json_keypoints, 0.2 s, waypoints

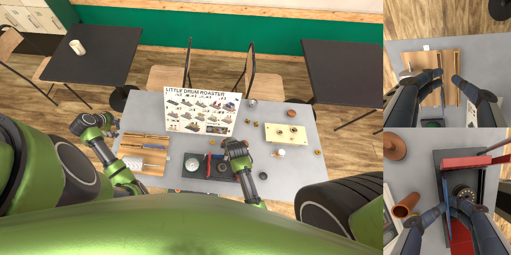R 325 -161 87, -14 0 -99, -99 0 14, 0, tips 0 -7 145, 12 7 146, -12 7 146. L 383 438 166, 0 0 -100, 99 -16 0, 15, tips 0 17 145, 12 -16 147, -12 -16 147. Base. Camera 90 6 957, 40 4 -91, 10 -100 0
{"right": {"points": [341.6, -161.0, 205.6, 335.3, -161.2, 85.3, 315.5, -161.1, 88.0], "thumb": [0.0, -7.4, 144.7], "index": [11.5, 7.1, 146.3], "middle": [-11.5, 7.2, 146.3]}, "left": {"points": [381.9, 437.7, 285.8, 399.9, 435.0, 165.9, 365.2, 440.7, 165.8], "thumb": [0.0, 16.6, 145.1], "index": [11.5, -15.7, 146.7], "middle": [-11.5, -15.6, 146.9]}, "base": [0.0, 0.0, 0.000]}

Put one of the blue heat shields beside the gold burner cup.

{"right": {"points": [340.9, -164.7, 199.3, 335.3, -162.8, 79.0, 315.5, -162.7, 81.6], "thumb": [0.0, 6.7, 137.7], "index": [11.5, -5.3, 140.8], "middle": [-11.5, -5.3, 140.5]}, "left": {"points": [382.2, 438.0, 285.7, 400.1, 435.2, 165.8, 365.4, 440.9, 165.6], "thumb": [0.0, 16.4, 145.0], "index": [11.5, -15.8, 146.7], "middle": [-11.5, -15.5, 147.0]}, "base": [-0.1, -0.1, 0.000]}
